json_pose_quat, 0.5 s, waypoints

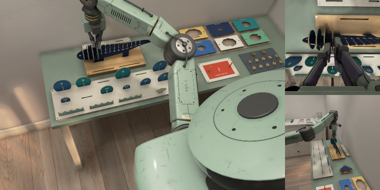R 813 139 132, 0 -1 -100, 0 -100 1, 6. Base. Camera 48 266 971, 47 -24 -85, -31 -94 9
{"arm": {"position": [0.813, 0.139, 0.132], "rotation": [0.003, 1.000, -0.002, 0.002], "gripper": 0.006}, "base": [0.000, 0.000, 0.000]}

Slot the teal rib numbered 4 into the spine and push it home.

{"arm": {"position": [0.813, 0.138, 0.148], "rotation": [0.013, 0.998, -0.055, -0.001], "gripper": 0.012}}
